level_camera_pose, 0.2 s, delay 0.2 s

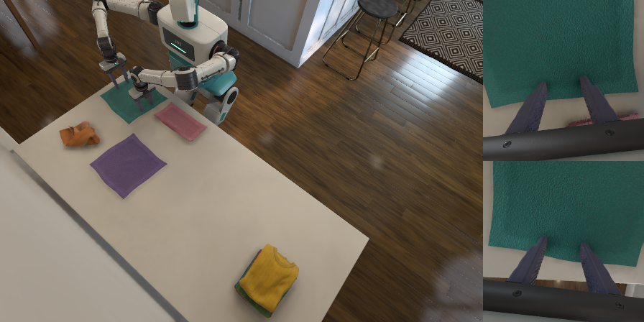R -565 1309 1172, 7 100 -7, -69 0 -72, 56. L -410 1308 1023, -8 99 8, 69 0 73, 57. Base. Camera 2128, 8 88 47, 100 -9 0
R359827543507600493431500428056 L397827506492599508569500573057 B500500500

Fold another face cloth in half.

R359828543 L397828506
